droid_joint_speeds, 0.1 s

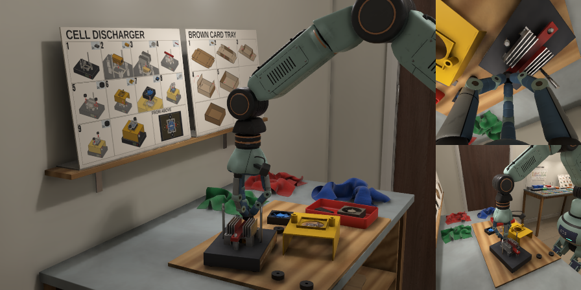R joints 1 35 84 1 52 -25, 550 -8 101, 0 1 -100, 92 39 0, 9, tips 0 -13 146, 12 5 147, -10 6 147. Torso joints 262. Base. Camera -24 1043 495, 52 -83 -20, -85 -53 -1

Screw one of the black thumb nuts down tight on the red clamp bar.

[0.00, 0.00, 0.01, 0.00, -0.01, 2.23, 0.92, 0.000, 0.000, 0.000, 0.000, 0.000, 0.000, 0.000, 0.000, 0.000, 0.000, 0.000, 0.000, 0.00]
